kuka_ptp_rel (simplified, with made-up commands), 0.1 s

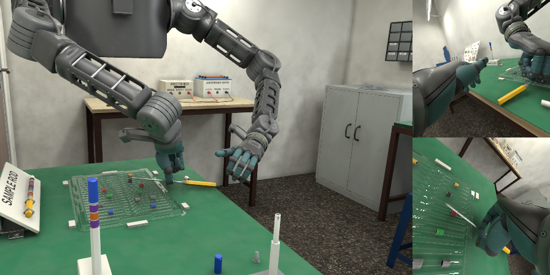R joints 73 5 -108 53 -52 73 54, 483 38 12, 7 16 -98, -93 37 0, 0, tips 17 38 105, 19 52 108, 7 44 66, -10 41 58. L joints 34 53 -69 88 0 13 79, 546 164 25, 20 -60 -77, -79 37 -49, 0, tips 65 -96 80, 23 -75 102, 5 -78 108, -13 -73 103. Torso joints 388. Base. Camera 1255 -224 328, -88 40 -23, 41 91 3

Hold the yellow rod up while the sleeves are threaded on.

R: PTP_REL {A1 0.90, A2 0.89, A3 0.54, A4 1.86, A5 0.19, A6 -0.60, A7 1.00}
R: SET_middle({middle_x 0.0, middle_y 0.0, middle_z -1.0})
R: SET_ring({ring_x 0.0, ring_y 0.9, ring_z -1.0})
